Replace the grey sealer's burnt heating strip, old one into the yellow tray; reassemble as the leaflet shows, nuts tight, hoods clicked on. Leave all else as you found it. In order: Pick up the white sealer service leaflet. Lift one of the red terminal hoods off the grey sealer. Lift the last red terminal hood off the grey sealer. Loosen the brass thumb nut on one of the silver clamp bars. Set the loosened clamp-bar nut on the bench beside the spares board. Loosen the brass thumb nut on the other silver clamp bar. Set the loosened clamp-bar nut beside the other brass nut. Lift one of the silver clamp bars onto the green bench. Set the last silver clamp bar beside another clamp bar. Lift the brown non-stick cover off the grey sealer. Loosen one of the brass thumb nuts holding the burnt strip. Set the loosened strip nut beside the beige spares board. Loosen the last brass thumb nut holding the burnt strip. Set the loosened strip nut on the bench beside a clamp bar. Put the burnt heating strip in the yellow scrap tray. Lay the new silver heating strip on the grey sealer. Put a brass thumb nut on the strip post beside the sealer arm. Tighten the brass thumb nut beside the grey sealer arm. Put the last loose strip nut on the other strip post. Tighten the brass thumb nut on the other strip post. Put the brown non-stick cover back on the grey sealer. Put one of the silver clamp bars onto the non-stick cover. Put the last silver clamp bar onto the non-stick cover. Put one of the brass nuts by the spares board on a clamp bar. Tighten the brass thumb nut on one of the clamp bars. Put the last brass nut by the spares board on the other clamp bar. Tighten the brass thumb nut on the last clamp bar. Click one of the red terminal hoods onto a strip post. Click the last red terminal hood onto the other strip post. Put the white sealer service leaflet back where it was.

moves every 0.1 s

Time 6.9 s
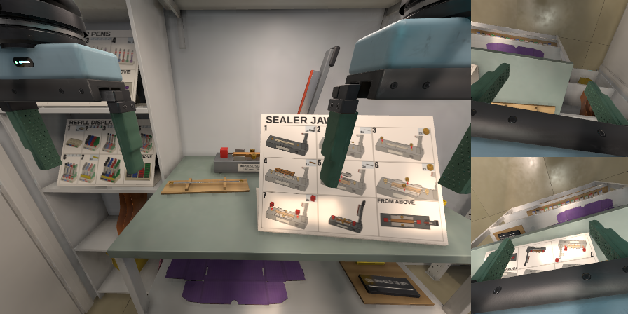C522 R540520287500600500400500509110e603502261 L453522298500600500400500508110e391503270 E505522

hold
R500498500 L500498500
R500493499e500493498 L500493499e500495500
R500487499e500486496 L500487499e500488499
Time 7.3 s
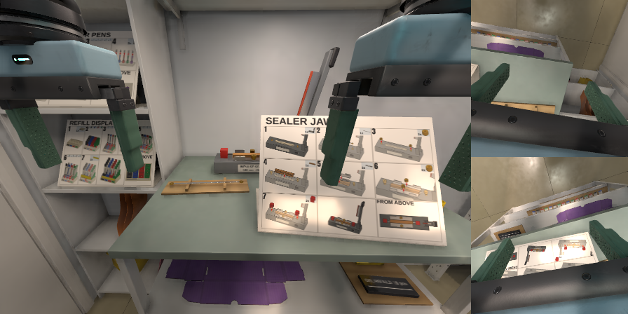C522 R540519287500600500400500509110e603503262 L453522298500600500400500508110e392504270 E505522

R500482499e499481496 L500482499e500482497
R500478499e498479496 L500478499e501479496
R500474499501500500500e496477496 L500474500501500500500e503477496
R500476500e497478496 L500476500e503478497
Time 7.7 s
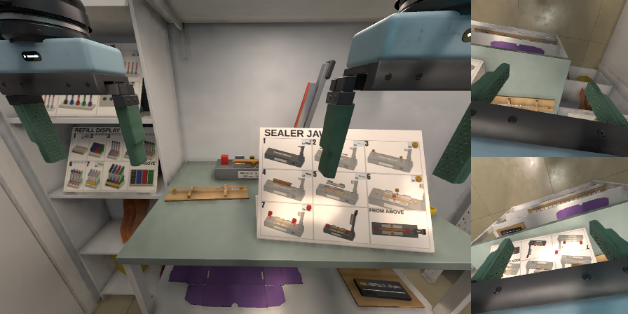C522 R541518289500600501400500509110e602502262 L453520300500600501400500508110e393504271 E505522

R500479500e498479496 L500479500e502479497
R500480501e498480497 L500480500e502480497
R500481500e498480497 L500480500e501480497
R500480500e498480497 L500480500e501480497
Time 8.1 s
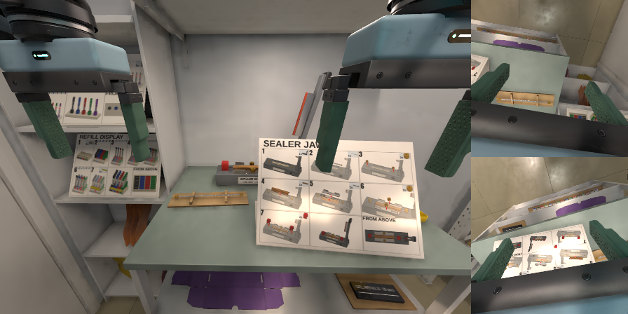C522 R541518291500600501400500509110e602502263 L453520303500600501400500508110e394504272 E505522

R500479500e498479497 L500479500e502479497
R500480500e498480497 L500480500e501480498
R500481500e499480497 L500481500e501480498
R500480500e499479497 L500480500e501480498
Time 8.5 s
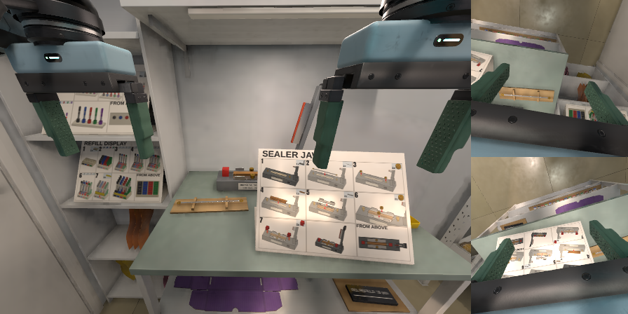C522 R541518294500600501400500509110e601502264 L454520305500600501400500508110e394504273 E505522

R500478500e498478497 L500478500e501478497
R500476500e497477497 L500476500e502477496
R500479500e498479497 L500479500e501479497
R500480500e498479497 L500480500e501480498
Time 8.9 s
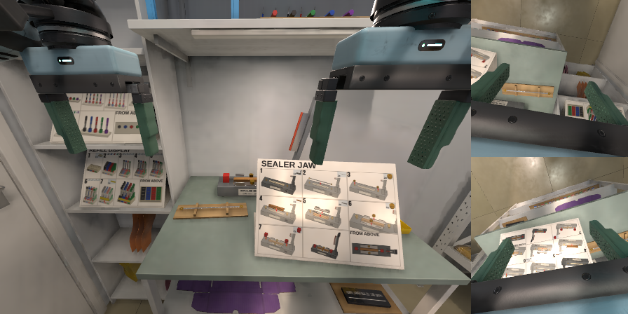C522 R541518297500600501400500509110e601503266 L454521308500600501400500508110e395504275 E505522

R500482501e499480497 L500481501e501481498
R500485501e500481498 L500485501e500482499
R500491501499500500500e501486499 L500492501499500500500e499486499
R500498502 L500498502
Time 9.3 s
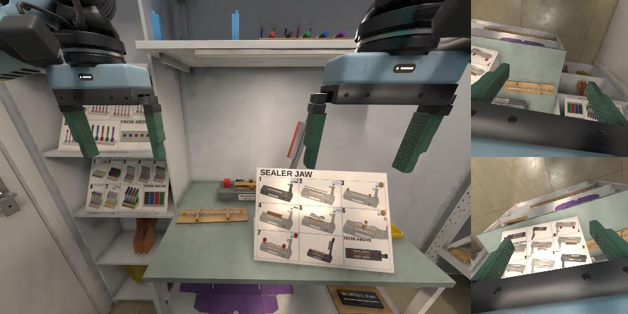C522 R542522301500600500400500509110e601504269 L454525312500600500400500508110e396506278 E505522

hold
hold
hold
hold
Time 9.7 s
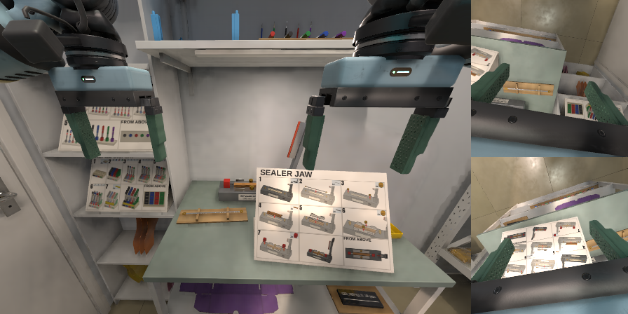C522 R542522301500600500400500509110e601504269 L454525312500600500400500508110e396505278 E505522

hold
L501500500
L503501499500500499500
L505501499499500497500
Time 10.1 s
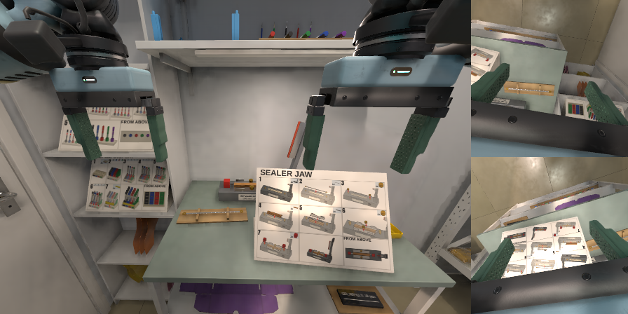C522 R542522301500600500400500509110e601504269 L455525312501600500400501508110e396506278 E505522

L507501498498499495500
L509502498498499493500
L512503497498499492500e496503499
L515503495497499490500e496502499
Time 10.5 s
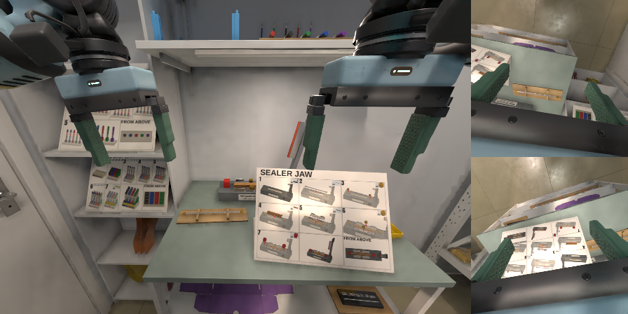C522 R542522301500600500400500509110e601504269 L460526311511599496401512507110e395507278 E505522

L518502494496498488500e495504499
L520501494495498486500e494506500
L521500493494497485500e494506500
L523497492493496484500e494506500
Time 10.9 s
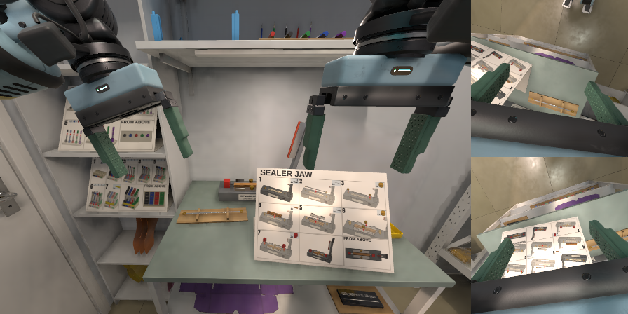C522 R542522301500600500400500509110e601504269 L469527308532594490405532501110e392509278 E505522

L525495491491495483500e493508500
L526492490490495481500e493508500
L526488490489494480500e491509499
L525485491487492479500e491510499
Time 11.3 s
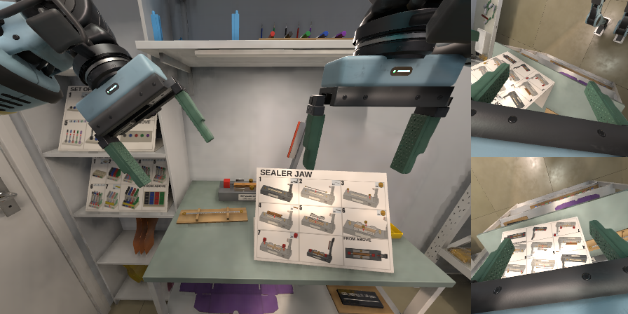C522 R542522301500600500400500509110e601504269 L480523304558579480419557486110e389512278 E505522

L524480491485491478500e490511499
L523477493483490478500e490512499
L520472496481490477500e490511498
L517470500479489477500e490512498
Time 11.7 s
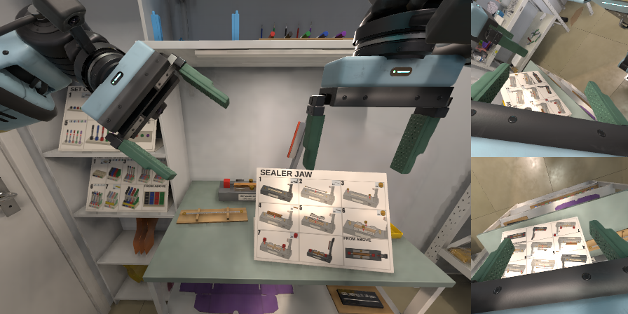C522 R542522301500600500400500509110e601504269 L490512302584548474445572458110e385517278 E505522

L513466504477487477500e490511497
L509465509475487477500e490512497
L504465515473486478500e490513497
L499466521471485478500e489513496
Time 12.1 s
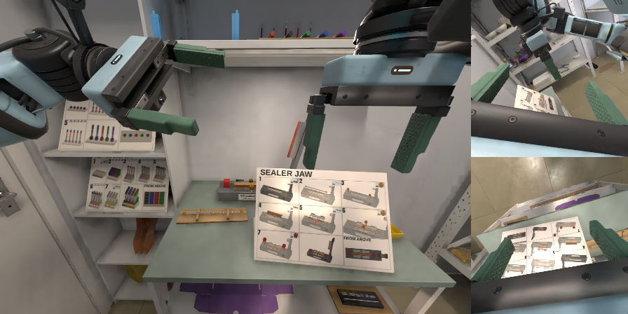C522 R542522301500600500400500509110e601504269 L493497306598509483481561423110e381522276 E505522

L494468526470485478500e489513495
L489473532469485479500e489514495
L484480538467484480500e489513494
L479486541465484480500e489512493
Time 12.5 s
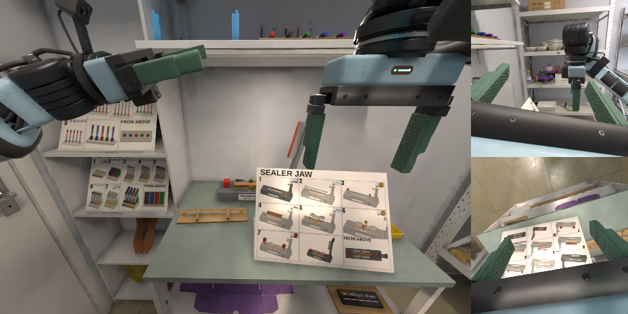C522 R542522301500600500400500509110e601504269 L488486321596476511516519403110e377527274 E505522

L474495545464484481500e489513493
L472505546464484482500e491513494
L469514546463484483500
L467526545463484485500
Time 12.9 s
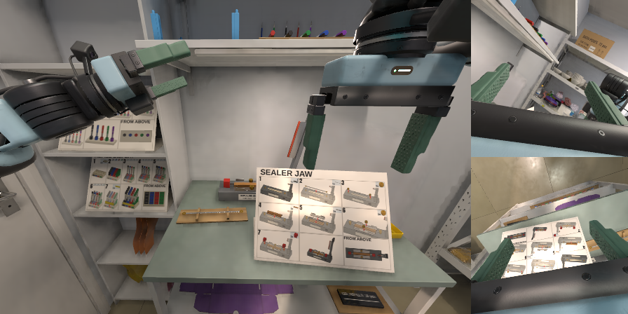C522 R542522301500600500400500509110e601504269 L475490341581469549536460416110e372532271 E505522

L465532540463483486500
L464543536462483487500
L465550528463484488500e492511492
L466556521464484490500e492513492
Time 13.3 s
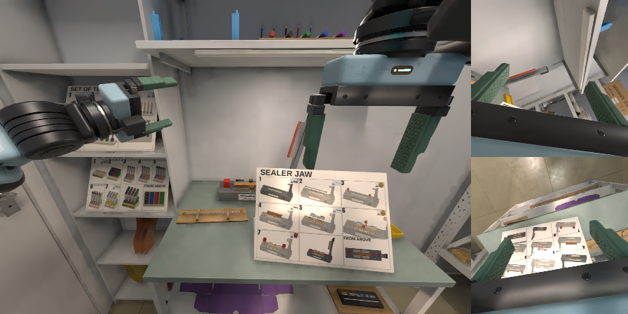C522 R542522301500600500400500509110e601504269 L459510355561492579539416462110e368537267 E505522

L467561514464484491500e493510492
L469565505464484493500e493508491
L470564496465484494500e494507491
L471564488466485496500
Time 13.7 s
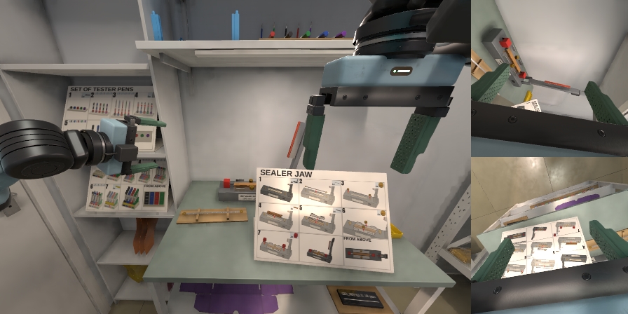C522 R542522301500600500400500509110e601504269 L445537355541531586531407519110e365541263 E505522

L473562481467486497500
L475558475468486498500
L477555469469487500500
L478550465471488501500
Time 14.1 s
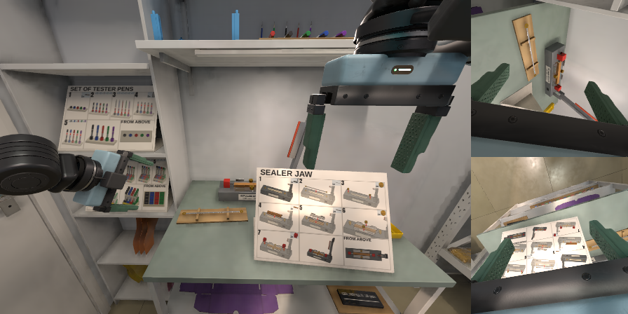C522 R542522301500600500400500509110e601504268 L435562343526567569520426564110e362543258 E505522

L480544462473489502500
L481538461474490503500
L482533460476492503500
L484528461478493503500
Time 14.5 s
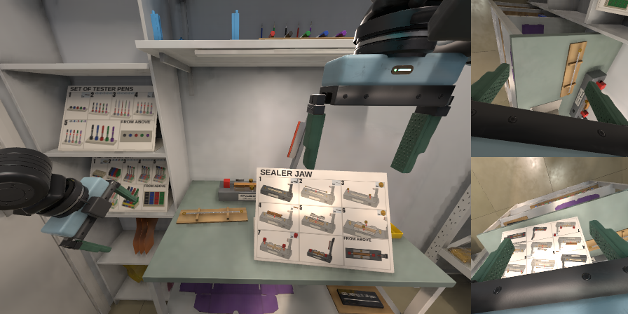C522 R542522301500600500400500509110e601504268 L426578325515589543511455589110e360545254 E505522

L485523462479493504500
L486518464481494505500
L487515467484495505500
L489511471486496504500
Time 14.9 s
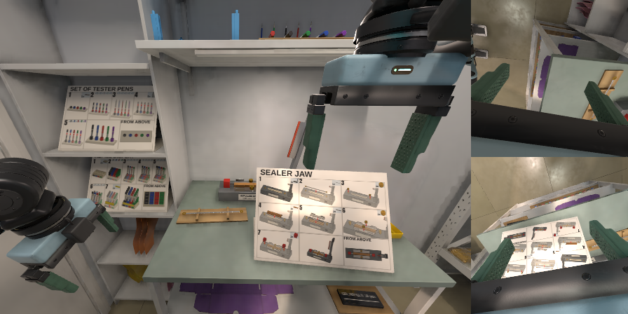C522 R542522301500600500400500509110e601504269 L420585310506598519505481598110e359546252 E505522

L490509474487497504500
L492506478489498503500
L493505481491498503500
L495503486493498502500
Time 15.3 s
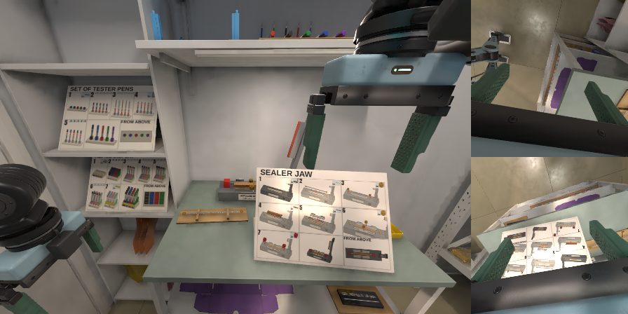C522 R542522301500600500400500509110e601504269 L417588300501600504502496600110e358547250 E505522

L496502490495499502500
L498501494
L499500497499500500500
hold
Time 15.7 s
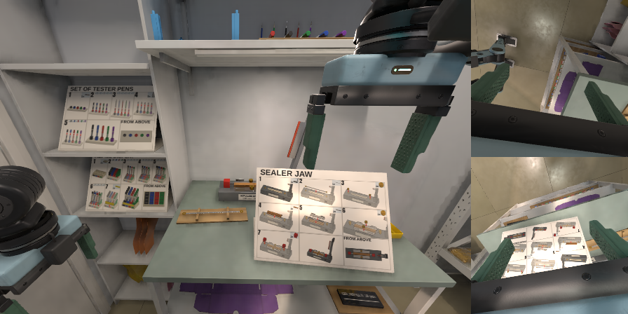C522 R542522301500600500400500509110e601504269 L416588298500600500501500600110e358547249 E505522

hold
L500500501
B503497501
B511491502
B521484504
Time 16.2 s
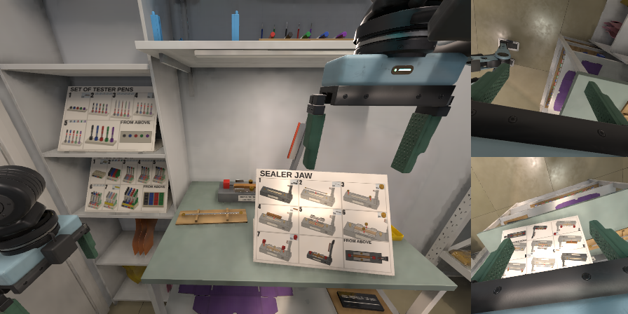C522 R542522301500600501400500509110e601504268 L416588299501600501501499600110e358547249 E505522

B530477506
B536472507
B540469507
B541468508
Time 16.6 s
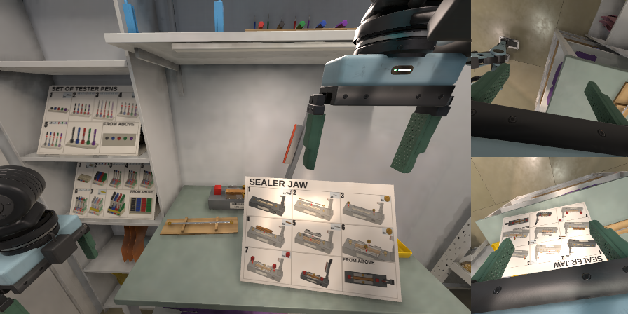C522 R542522301500600500400500509110e599504266 L416588298500600500501500600110e356547247 E505522

B540469508
B536472507
B530477506
B521484504
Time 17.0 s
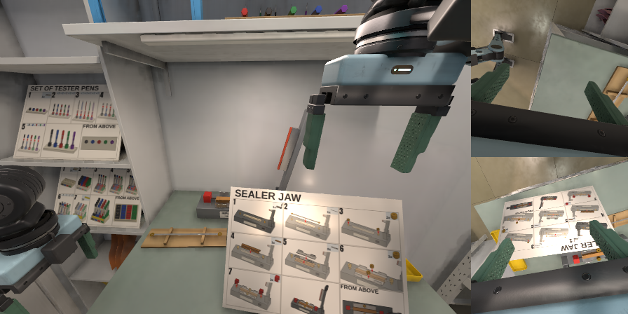C522 R542522301499600500400499509110e599504266 L416588298500600500501500600110e356547248 E505522

B511491502
hold
B500500500
B501500500
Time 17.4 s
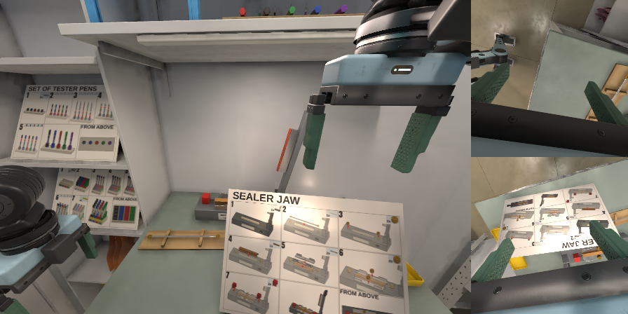C522 R542522301500600501400500509110e601504269 L416588298500600500501500600110e358547250 E505522

B502498501
B503497501
L501500500 B504497501
B505497501
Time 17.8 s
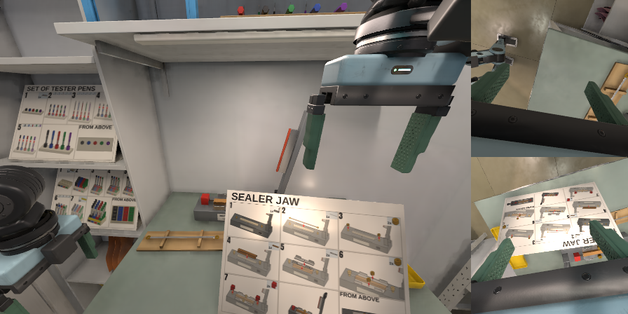C522 R542522301500600500400500509110e601504268 L416588298500600500501500600110e358547249 E505522

B505496501
B506495501
B506495501
B506495501
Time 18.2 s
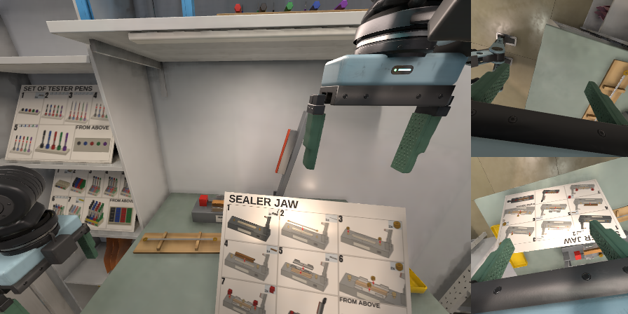C522 R542522301500600500400500509110e600504268 L416588298500600500501500600110e358547249 E505522

B507495501
B508494502
B508494502
B508494501
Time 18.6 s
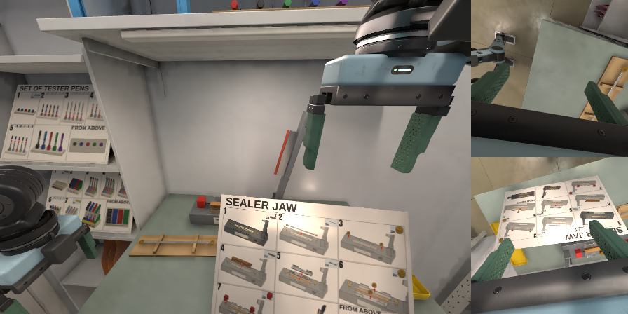C522 R542522301500600500400500509110e600504268 L416588298500600500501500600110e358547249 E505522

B508494501
B508493502
B508493502
B508493502
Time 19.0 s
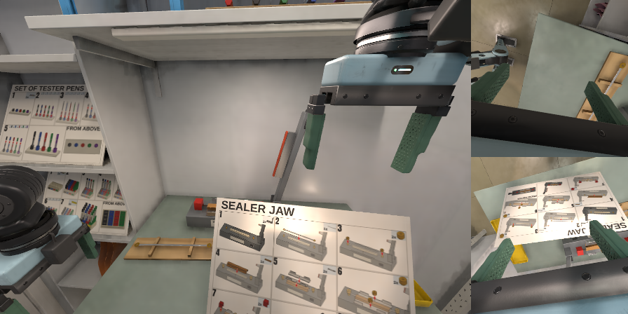C522 R542522301500600500400500509110e600504268 L416588298500600500501500600110e358547249 E505522

B508494501
B509494501
B509494502
B508494502
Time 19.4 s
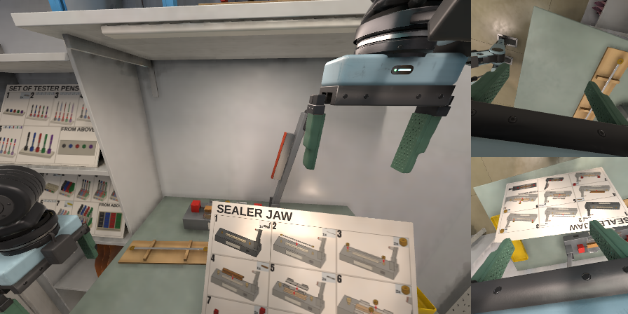C522 R542522301500600500400500509110e601504268 L416588298500600500501500600110e358547249 E505522

B507494501
B507494501
B507494502
B507495502
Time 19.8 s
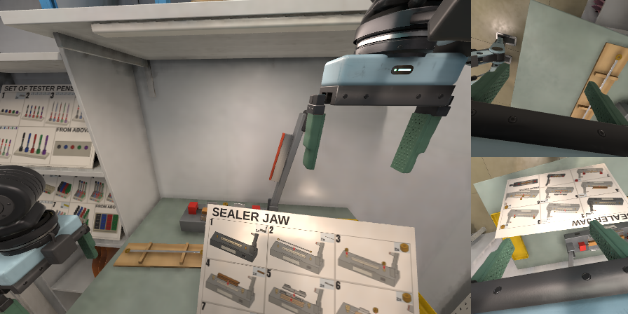C522 R542522301500600500400500509110e601504268 L416588298500600500501500600110e358547249 E505522

B506495501
B505496501
B505496501
B504497501
